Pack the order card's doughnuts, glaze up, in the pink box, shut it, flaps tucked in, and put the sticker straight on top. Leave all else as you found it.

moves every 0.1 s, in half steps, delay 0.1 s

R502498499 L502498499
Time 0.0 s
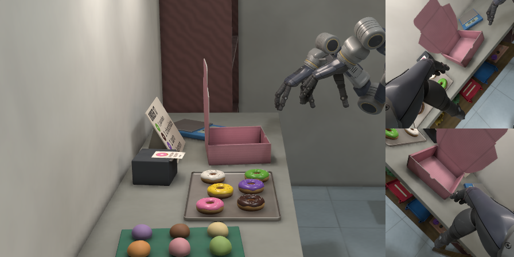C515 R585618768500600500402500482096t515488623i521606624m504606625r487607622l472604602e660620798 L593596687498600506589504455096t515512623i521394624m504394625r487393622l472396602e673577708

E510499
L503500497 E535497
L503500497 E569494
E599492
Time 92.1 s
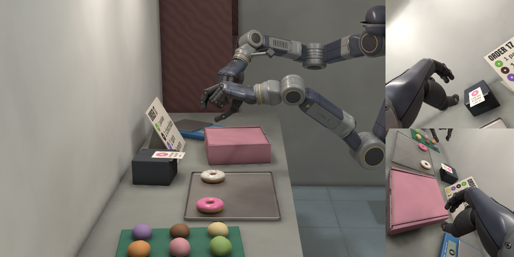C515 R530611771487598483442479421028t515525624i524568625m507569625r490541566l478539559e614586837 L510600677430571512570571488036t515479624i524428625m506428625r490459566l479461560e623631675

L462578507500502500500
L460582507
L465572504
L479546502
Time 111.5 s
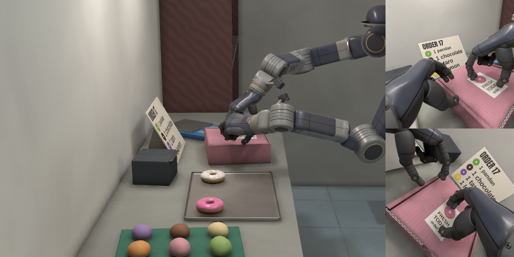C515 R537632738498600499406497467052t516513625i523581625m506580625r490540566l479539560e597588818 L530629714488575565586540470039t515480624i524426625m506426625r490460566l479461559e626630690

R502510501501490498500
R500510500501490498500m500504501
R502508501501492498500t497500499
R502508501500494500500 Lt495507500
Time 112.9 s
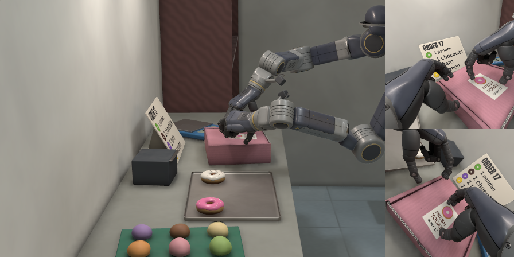C515 R537627740497600498409496459075t514503624i524591625m508596626r490540566l479539560e599585823 L531624713487577562586540469070t511499624i524414626m506415625r490460566l479461559e625630691

R525450575492492512500t501496500m499498499 L545450470476498510500t504502500
R529452590491492516500 L551452463472498510500
R532456595490490518500e600508576 L554454460469498512500t502496501
R531458597490490518500e609506568 L555456458469498514500
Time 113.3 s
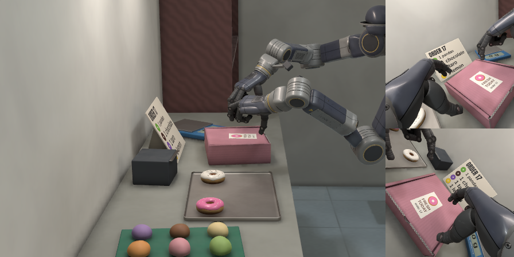C515 R543616759485599491413483454080t515499624i524594625m507595625r490540566l479539560e617586839 L541614705479587545584540462081t515502624i524406625m506406625r490460566l479461559e626631689

R531456597491490516500 L555456458469498512500
R532456595491490516500 L552460459470498510500
R528458592491490516500 L547462462472496510500
R524466578492492514500 L535472473481498509500
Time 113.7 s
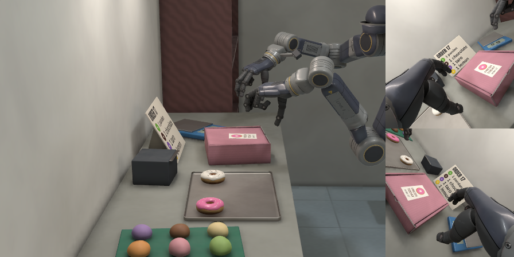C515 R549607780474595483420468449080t515499624i524594625m507595625r490540566l479539560e641589849 L552605695470592524581538455080t515501625i524406625m506406625r490460566l479461559e626631687

R517474560495494511500e557514505 L522482482488500505500
R509486532496496505500
R505494512 L504498495
hold
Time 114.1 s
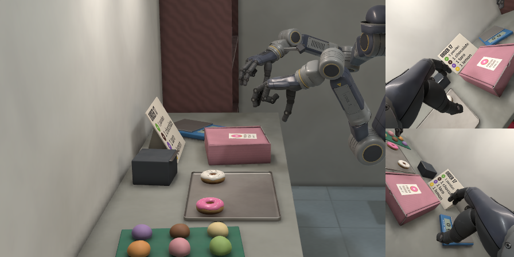C515 R551603788469593478423462448080t515499624i524594625m507595625r490540566l479539560e649592849 L554603693467593519580537454080t515501625i524406625m506406625r490460566l479461559e625630686

hold
hold
hold
hold
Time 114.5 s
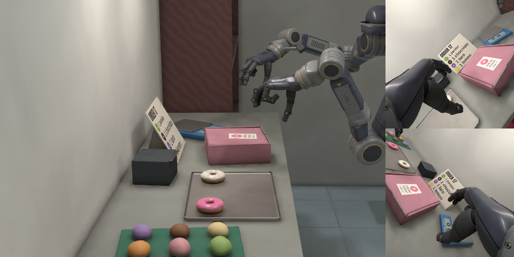C515 R551603788469593478423463448080t515499624i524594625m507595625r490540566l479539560e650592849 L554603693468593519580537453080t515501625i524406625m506406625r490460566l479461559e625630686

hold
hold
hold
hold
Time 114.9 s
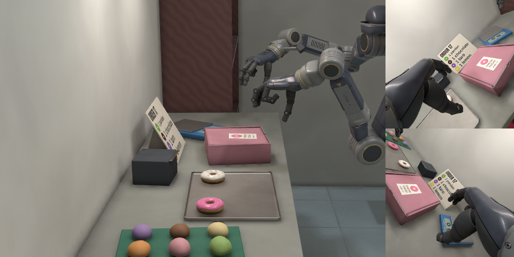C515 R551603788470593479423463448080t515499624i524594625m507595625r490540566l479539560e650592849 L554603693468593519580537453080t515501625i524406625m506406625r490460566l479461559e625630686

done
